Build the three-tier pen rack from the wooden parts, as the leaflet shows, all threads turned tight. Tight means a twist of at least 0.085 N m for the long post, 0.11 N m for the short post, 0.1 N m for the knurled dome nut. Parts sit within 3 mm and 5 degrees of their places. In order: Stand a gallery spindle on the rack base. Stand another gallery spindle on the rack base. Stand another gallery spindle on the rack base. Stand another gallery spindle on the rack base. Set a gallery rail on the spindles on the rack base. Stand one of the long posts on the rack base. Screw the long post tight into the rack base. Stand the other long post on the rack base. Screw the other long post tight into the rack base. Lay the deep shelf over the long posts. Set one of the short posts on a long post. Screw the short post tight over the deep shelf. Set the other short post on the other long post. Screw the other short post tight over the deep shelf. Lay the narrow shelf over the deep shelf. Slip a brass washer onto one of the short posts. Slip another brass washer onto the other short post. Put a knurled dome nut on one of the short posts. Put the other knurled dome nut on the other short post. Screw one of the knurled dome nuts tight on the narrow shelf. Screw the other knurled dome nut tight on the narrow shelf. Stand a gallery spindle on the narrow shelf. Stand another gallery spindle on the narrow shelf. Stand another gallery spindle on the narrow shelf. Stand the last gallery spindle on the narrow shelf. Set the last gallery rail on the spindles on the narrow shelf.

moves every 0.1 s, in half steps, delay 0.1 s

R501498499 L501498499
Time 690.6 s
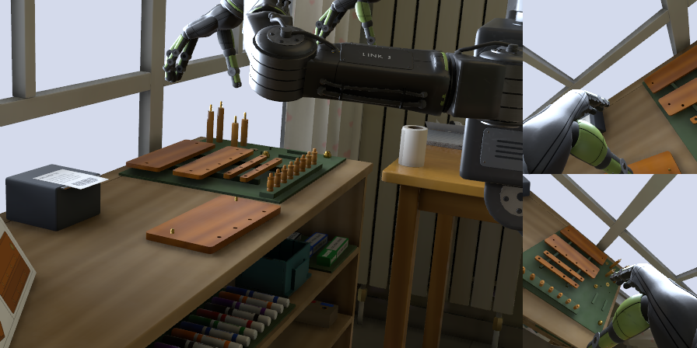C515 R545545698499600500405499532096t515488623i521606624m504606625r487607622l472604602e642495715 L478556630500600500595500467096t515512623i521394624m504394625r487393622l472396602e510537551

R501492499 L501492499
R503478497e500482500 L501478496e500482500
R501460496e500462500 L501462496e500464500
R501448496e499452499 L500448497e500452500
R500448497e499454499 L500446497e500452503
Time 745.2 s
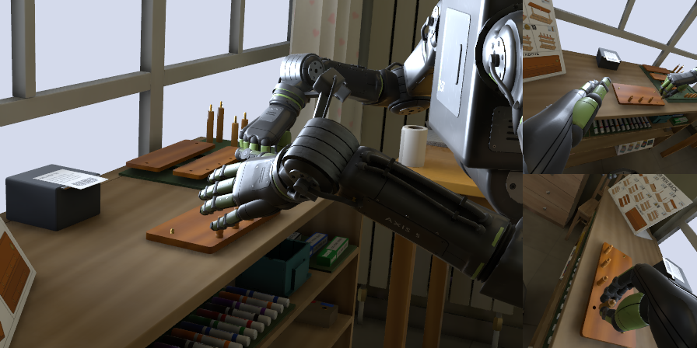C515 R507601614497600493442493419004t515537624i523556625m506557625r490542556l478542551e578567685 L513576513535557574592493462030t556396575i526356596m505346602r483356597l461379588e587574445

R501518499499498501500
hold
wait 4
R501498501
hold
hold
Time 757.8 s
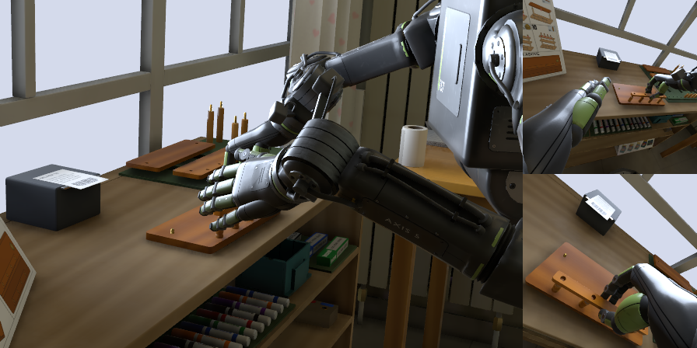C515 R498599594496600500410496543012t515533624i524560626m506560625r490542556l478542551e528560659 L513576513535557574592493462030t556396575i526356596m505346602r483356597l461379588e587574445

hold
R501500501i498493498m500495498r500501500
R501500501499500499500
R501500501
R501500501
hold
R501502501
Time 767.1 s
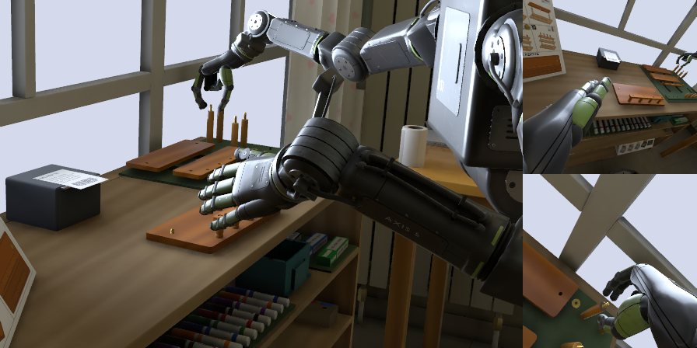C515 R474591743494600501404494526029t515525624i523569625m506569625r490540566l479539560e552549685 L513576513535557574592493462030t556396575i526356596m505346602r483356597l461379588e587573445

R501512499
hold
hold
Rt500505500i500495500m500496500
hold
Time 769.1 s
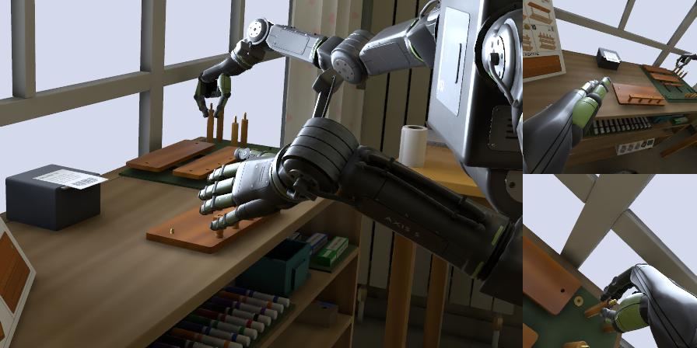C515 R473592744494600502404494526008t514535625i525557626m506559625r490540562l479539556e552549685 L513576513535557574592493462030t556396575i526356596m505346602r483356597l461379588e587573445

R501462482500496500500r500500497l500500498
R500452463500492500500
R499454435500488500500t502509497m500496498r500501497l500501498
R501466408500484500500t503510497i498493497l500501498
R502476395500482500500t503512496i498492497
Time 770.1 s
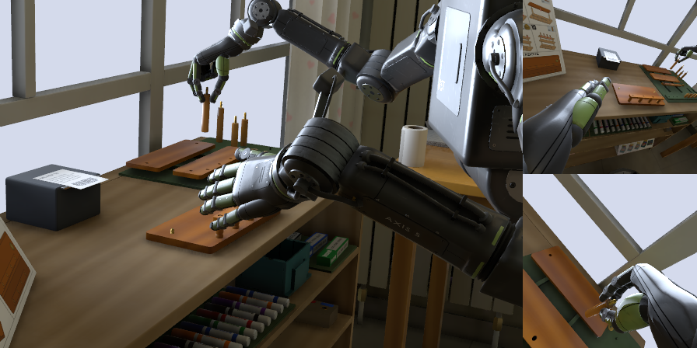C515 R473577706494600501400493503007t514535624i525556626m507558625r490542557l478541551e566560686 L514576513535557574592493462030t556396575i526356596m505346602r483356597l461379588e587573445

R498480394499480499500
R498480394499482501500
R499480395499482501500
R499482395499480499500
R498480397499480499500
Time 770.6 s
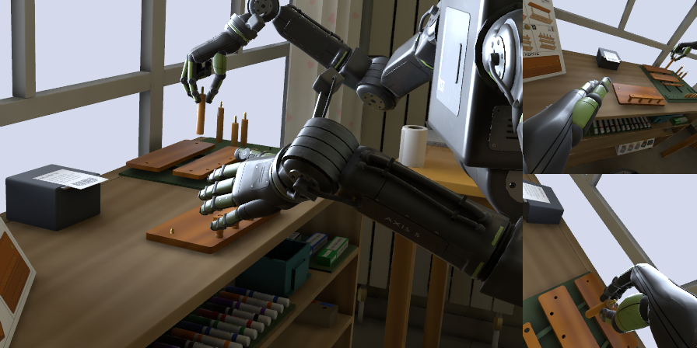C515 R472573677494600499401494486007t514535624i524557626m507558624r490542556l478542551e563563684 L514576513535557574592493462030t556396575i526356596m505346602r483356597l461379588e587573445

R499480395500482500500
R500482397500482500500
R499484395497482500500
R498488397497482500500
R499490395500480500500t504512496r500501500
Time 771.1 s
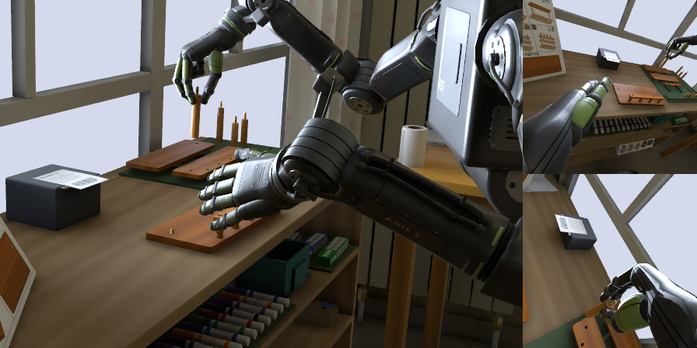C515 R472569649494600498405494469007t514535624i524557626m507558624r490542556l478542551e554565678 L514576513535557574592493462030t556396575i526356596m505346602r483356597l461379588e587573445

R499494395500480500500
R499496395499482501500
R499498395499482501500
R500500397500482500500
R500506397499482499500
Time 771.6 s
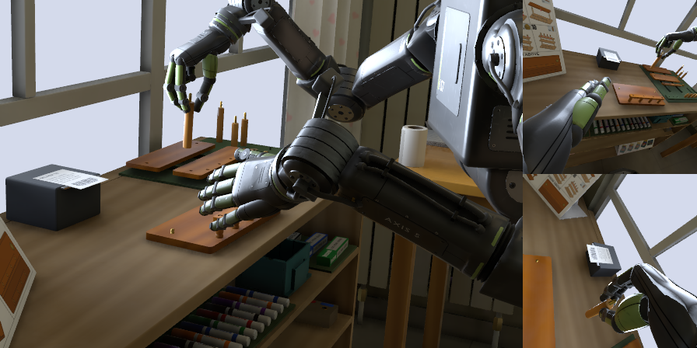C515 R471568621495600497412494453007t515535624i524557626m507558624r490543556l478542551e541568667 L513576513535557574592493462030t556396575i526356596m505346602r483356597l461379588e587573445

R499512398499480501500
R499522401499480501500
R499532404499482501500
R501540405500482500500
R502544409500482500500
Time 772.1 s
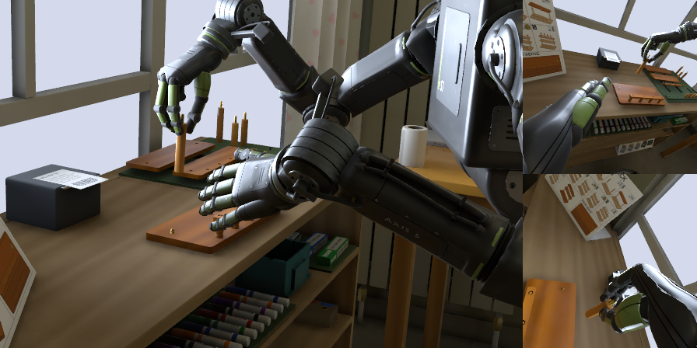C515 R470574594495600496422494438007t515535624i524557626m507558624r490543556l478542551e533572653 L513576513535557574592493462030t556396575i526356596m505346602r483356597l461379588e587573445

R502546421499484501500
R501546436499488501500
R501540462
R503530483499498501500
R503516497
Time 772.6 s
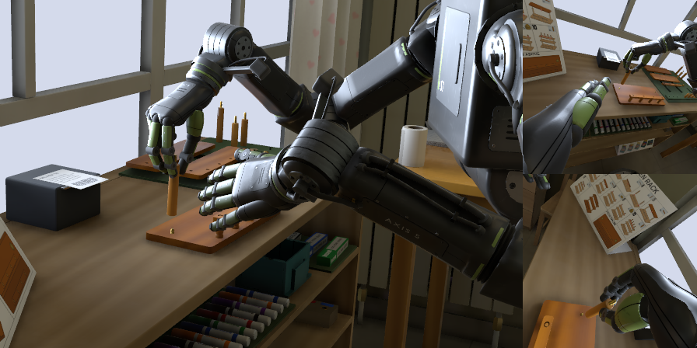C515 R470586577496600496429494430007t515535624i524557626m507558624r490543556l478542551e533577645 L513576513535557574592493462030t556396575i526356596m505346602r483356597l461379588e587573445

R501504501
hold
hold
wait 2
R503498506
hold
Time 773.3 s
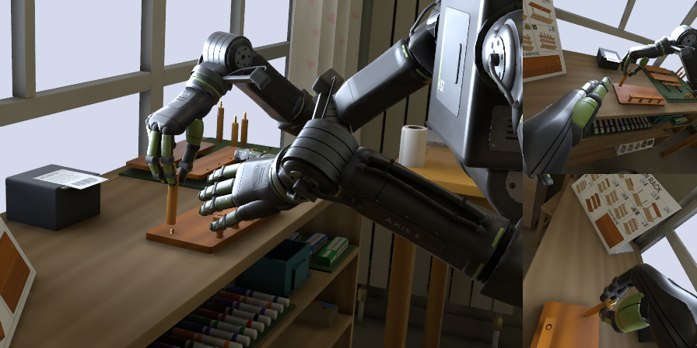C515 R470588576495600496429494430007t515535624i524557626m507558624r490543556l478542551e533577645 L513576513535557574592493462030t556396575i526356596m505346602r483356597l461379588e587573445

R503498506
hold
hold
R501504501497500494500
R500508500496500493500
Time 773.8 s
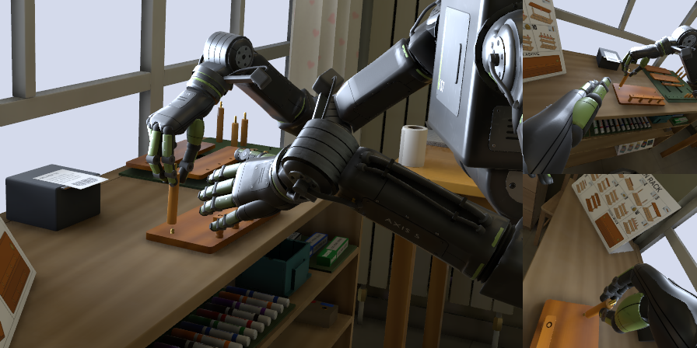C515 R470588577496600495429494430007t515535624i524557626m507558624r490543556l478542551e534577645 L513576513535557574592493462030t556396575i526356596m505346602r483356597l461379588e587573445

R501506499497500494500
R503502500
R503500503
R503502503
R501504501
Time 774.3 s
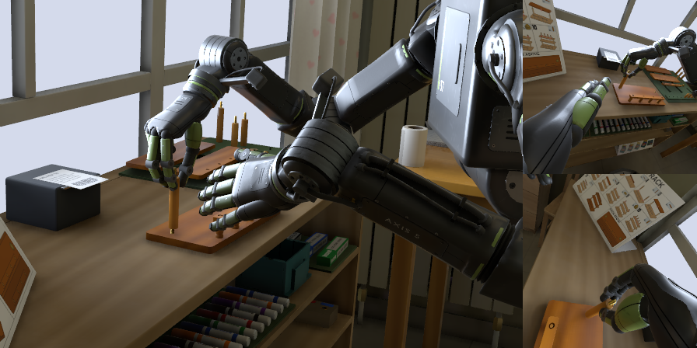C515 R470590577499600494429495430007t515535624i524557626m507558624r490543556l478542551e534578645 L513576513535557574592493462030t556396575i526356596m505346602r483356597l461379588e587573445

R501506501
hold
hold
hold
hold
Re493484518
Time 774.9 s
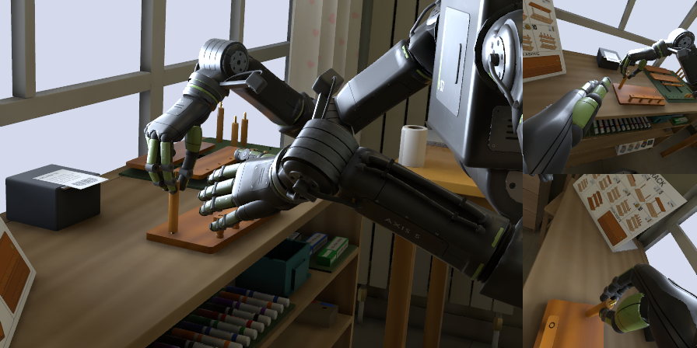C515 R470591577499600494429495430007t515535624i524557626m507558624r490543556l478542551e534578645 L513576513535557574592493462030t556396575i526356596m505346602r483356597l461379588e587573445

Re485460541
Re482446550
Re482442547
Re482440541
Re483440537
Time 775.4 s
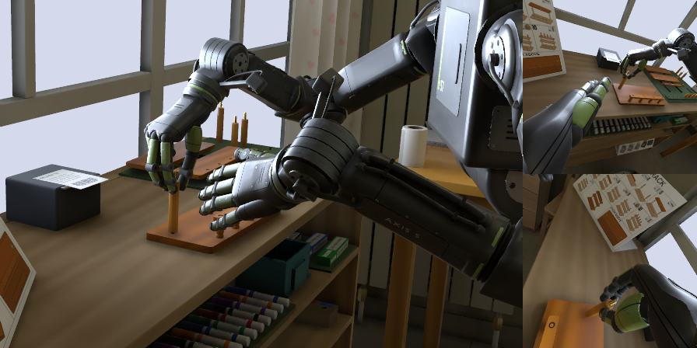C515 R470591576499600494429495430007t515535624i524557626m507558624r490543556l478542551e530565656 L513576513535557574592493462030t556396575i526356596m505346602r483356597l461379588e587574445

R500498503t502512497i498491497m499497499e485438533
Re485436527
Re486436523
Re487438519
Re487438513
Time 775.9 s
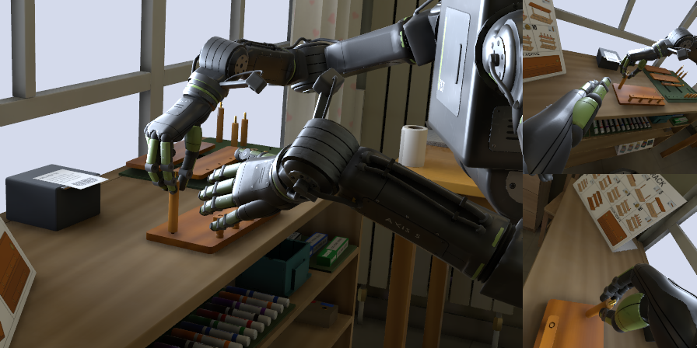C515 R470591576499600494429495430007t515535625i524557626m506558625r490543556l478542551e526548663 L514576513535557574592493462030t556396575i526356596m505346602r483356597l461379588e587574445

R501498504e489434511
Re489436506
Re489438500
Re489440494
Re489436492
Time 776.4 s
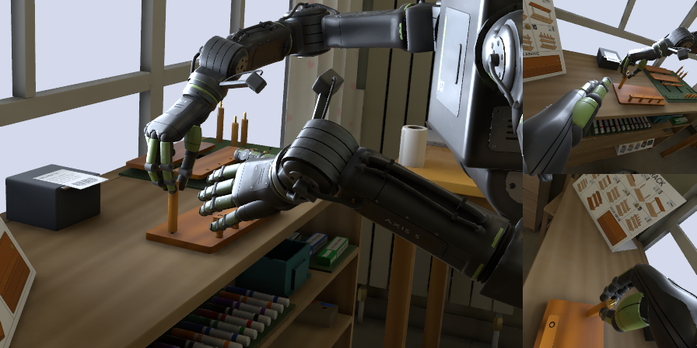C515 R470591577500600494429495430007t515536625i524558626m506558625r490543556l478542551e523531664 L513576513535557574592493462030t556396575i526356596m505346602r483356597l461379588e587573445

R501498501e490434487 Le500502500
Re490434482
R500498503500504500500e493436482
R501498504500524500500e493462482
R503498503500544500500
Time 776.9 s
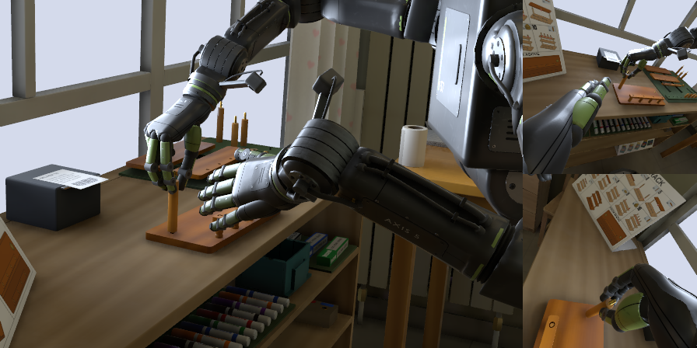C515 R470591577499600494427495432007t515536625i524558626m506558625r490543556l478542551e520516660 L513576513535557574592493462030t556396575i526356596m505346602r483356597l461379588e587574445

R503498500500554500500
R503498500501564501500e483520475
R503498500501582501500
R501498499499600501500t503510496i498489496e464514431
R501498499499608501500
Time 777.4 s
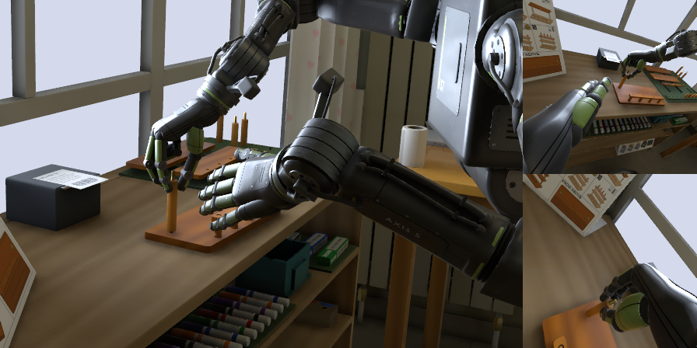C515 R470591577496600495401496488007t514536625i524557626m506559625r490543556l478542551e515520651 L513576513535557574592493462030t556396575i526356596m505346602r483356597l461379588e587573445

R501498499501608501500e462516399
R503496497503608500500
R504496499503594500500t502508498i498495498m500498499
R506496500500554500500t501502500i500499500m500499500
R504496501500504500500t500499500i500502500m500502500
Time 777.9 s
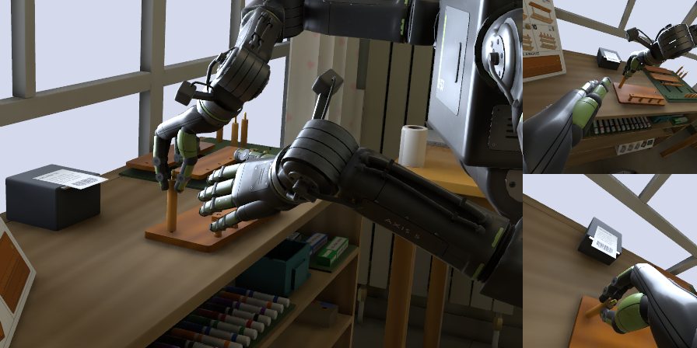C515 R470591576493600501431495572008t514535624i525556626m506559625r490543556l478542551e509526630 L513576513535557574592493462030t556396575i526356596m505346602r483356597l461379588e587573445

R501498504501446499500t500497500i500504500m500504500e509478545
R501498504501402499500t500494500i500509500m500507500r500500501l500500501
R503498506501384499500t501492499i499511499m500507500r500499502l500498504e531472600
R504498504501380499500t501494500i499507500m500504500r500498506l500499503
R503498503501382499500t501497500m501501500r500499504l501499504e542478589
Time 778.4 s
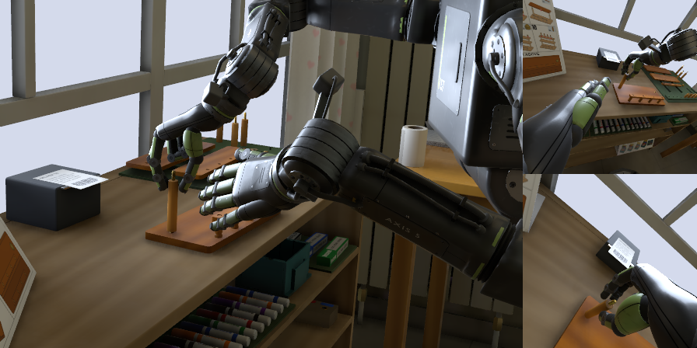C515 R470591577495600498401495511023t514528624i524566625m506567625r490542558l478541553e514520650 L514576513535557574592493462030t556396575i526356596m505346602r483356597l461379588e587573445

R503498503500390500500
R501496501499416501500t500501500r500498503l501498504
R501494501499440501500r500498504e513470515
R501498501497452500500l501499503e506462500
R501496501497456500500r500500502
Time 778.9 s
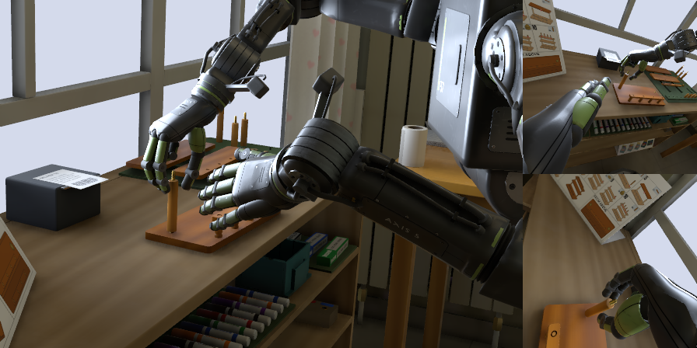C515 R471591577497600496425495434025t515527624i524567626m507567625r490539565l479539558e520513658 L513576513535557574592493462030t556396575i526356596m505346602r483356597l461379588e587573445

R500498503499456501500r500501501l500500501
R499496501499456501500r500501501l500500501e500508503
R499498501500458500500e500546514
R503498503500458500500e504574524
R503498503500456500500
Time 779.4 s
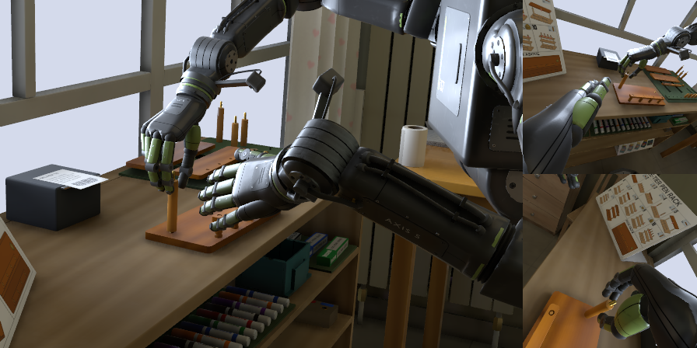C515 R470591577498600495453495412025t515527624i524567626m507567625r490540566l479539560e520519660 L513576513535557574592493462030t556396575i526356596m505346602r483356597l461379588e587574445

R503498503499456501500e500568503 Le500502500
R503498500499450501500e494576489
R501498501500430500500e488584469
R499498501500410500500
R499502501500396500500
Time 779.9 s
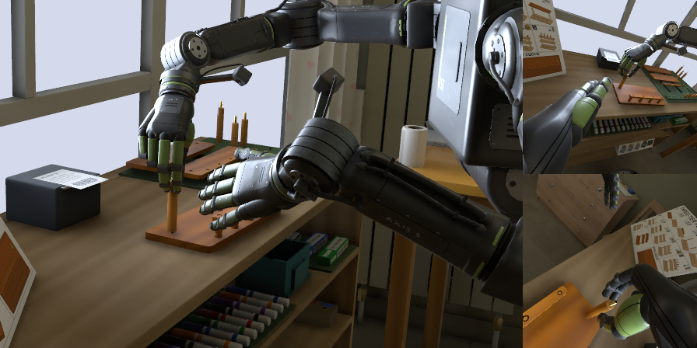C515 R470591577501600494503494400025t515527624i524567626m507567625r490540566l479539560e518538654 L513576513535557574592493462030t556396575i526356596m505346602r483356597l461379588e587574445

R499494499499390501500
R503496497499420499500
R503496500500466500500
R501496504
hold
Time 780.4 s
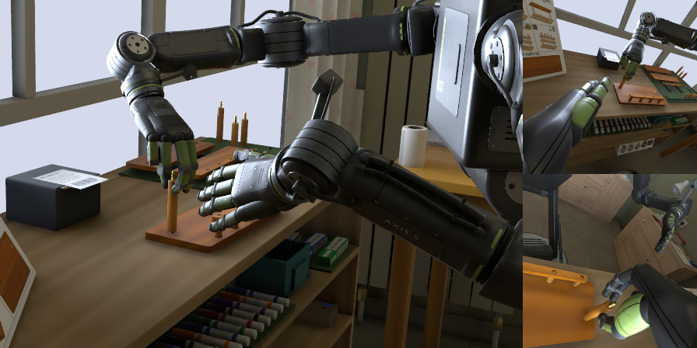C515 R470591577504600494563493422025t515527624i524567626m507567625r490540566l479539560e511539637 L513576513535557574592493462030t556396575i526356596m505346602r483356597l461379588e587574445

hold
R499498501
R496500504t500503500i500495499m500497500
Rt500504500i500493499m500495500
R501498504t500504500i500494500
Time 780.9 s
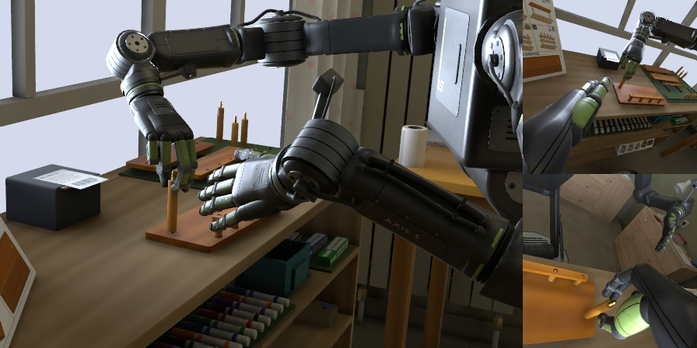C515 R469591577504600495562494422022t515528624i524565625m507565625r490540566l479539560e511539636 L513576513535557574592493462030t556396575i526356596m505346602r483356597l461379588e587574445

Rt500504500i500496500m500495500
Rt500503500i500496500m500495500
Rt500504500i500494500m499500500
Rt500504500i500499500m500501500
Ri500501500
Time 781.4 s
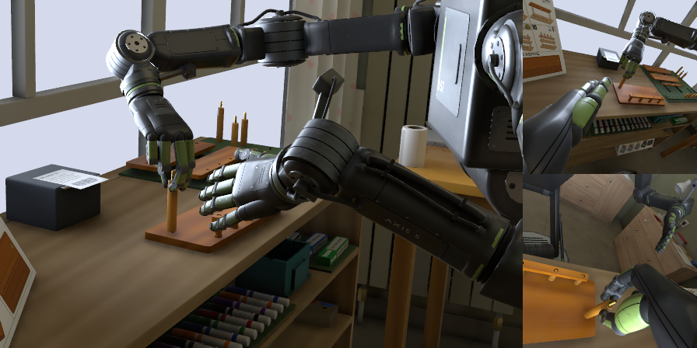C515 R469591577504600495562494422011t515534624i524558626m506561626r490540566l479539560e511539637 L514576513535557574592493462030t556396575i526356596m505346602r483356597l461379588e587574445

Rt500501500i499497499m500498500
Rt501504498i499493498m500495498r500500498l500500498
R501498501500504500500t501505498i499492498r500500497l501500497
R503500503501540501500t501506498
R504500504501584501500t501507498i499496499r500500497l501501497e533500600
R504500504500604500500t501508498i498496499r500500497
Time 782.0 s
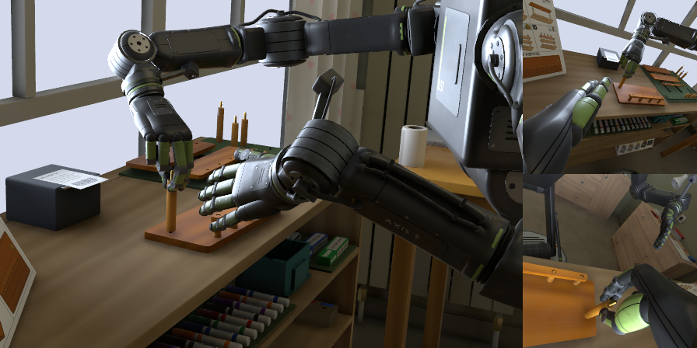C515 R469591577502600495546495411008t515535624i524556625m507560625r490540563l479539557e514539647 L513576513535557574592493462030t556396575i526356596m505346602r483356597l461379588e587574445

R504498504499604501500t501509497i498495498m499496498l500500498e540472590
R504498501499592501500t502509497i498494498m499494498r500500497l500500498e530436566
R501500501499572501500l500500498e516420538
R504500501499556501500r500501497l500501498
R504498501500550500500l500501498
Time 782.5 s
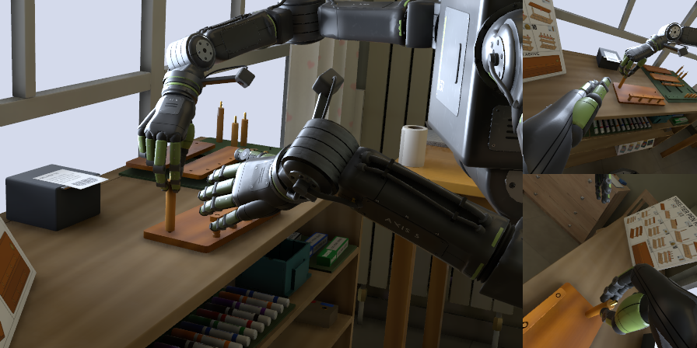C515 R470591577498600495467494406007t515536624i524556625m506560625r490540559l479540554e521525662 L513576513535557574592493462030t556396575i526356596m505346602r483356597l461379588e586574445

R503498503500550500500t502508498m500496499r500501498l500501498e500444494
R503500503500548500500t502509497i499494498m500495498r500501498
R504500501500548500500t501507498m500496498l500501499e496468487
R503500500500550500500t502508498m500495498r500501499
R503498500500550500500t502509498r500502499
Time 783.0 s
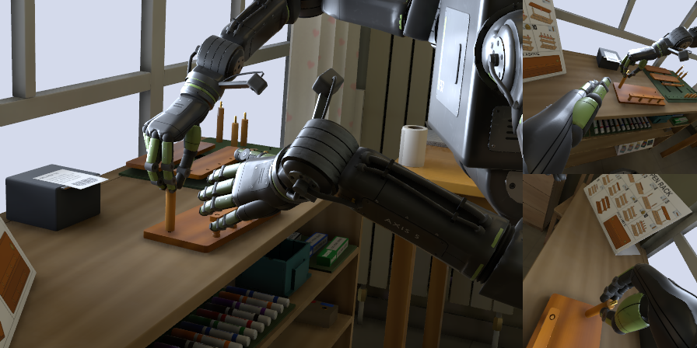C515 R470591577496600496430494429007t514536623i524556626m506560625r490542556l478541551e521516660 L513576513535557574592493462030t556396575i526356596m505346602r483356597l461379588e587574445

R503498500500552500500m500494498
R503500500500570500500t502509497i499494498
R503500500501594501500e468524447
R501498499501610501500
R501498499501618501500e457514399
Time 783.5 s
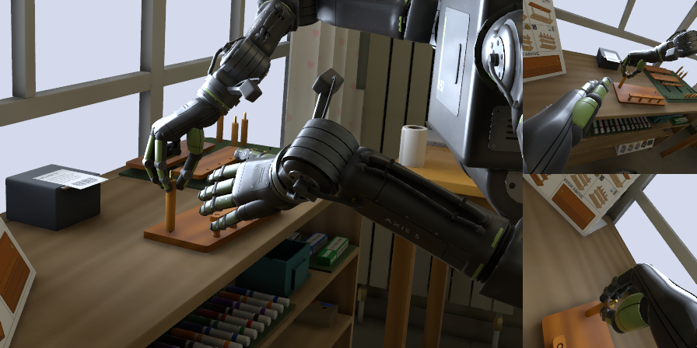C515 R470591577494600499401494487007t515537624i525556626m506560625r490543556l478542551e515522650 L513576513535557574592493462030t556396575i526356596m505346602r483356597l461379588e587574445

R501498499501620501500
R501498499501618501500
R503498500501588499500t501504499i499497499m500497499e482522415
R504498501501542499500t501500500i500501500m500501500
R506498503501480499500t500498500i500503500m500503500
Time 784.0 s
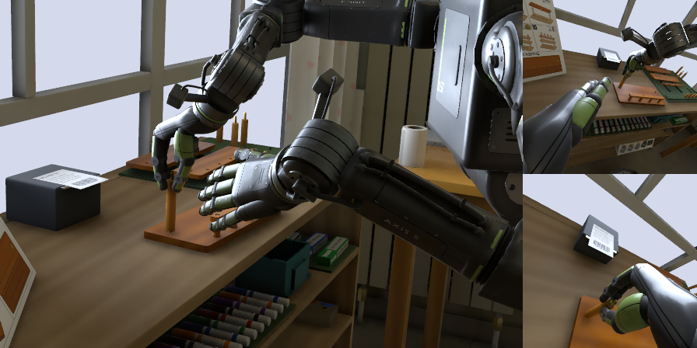C515 R469591576496600504431494572007t515535624i524556626m506560625r490543556l478542551e508526628 L513576513535557574592493462030t556396575i526356596m505346602r483356597l461379588e586574445

R504498504501424499500t500496500i500505500m500505500
R503498506499392499500t500492500i500511500m500507500r500498502l500499502e525474600
R503498506499380499500i499509500m500504500r500499504l501498503
R504498504499382499500i499506500r500498507l501498505e542480603
R503498503499386499500i499501500l500499503
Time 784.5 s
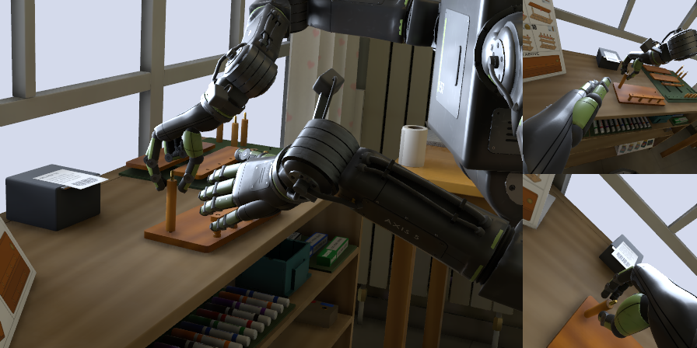C515 R470591577495600500401495491025t515528624i524567626m506567625r490542560l479540554e515521651 L514576513535557574592493462030t556396575i526356596m505346602r483356597l461379588e586574445

R500496503497400500500e535480562
R500496503499426501500r500500502l500500502
R500494503499446501500r500500502e510466510
R501498504499454499500
R500496503499454499500r500500502l500500502
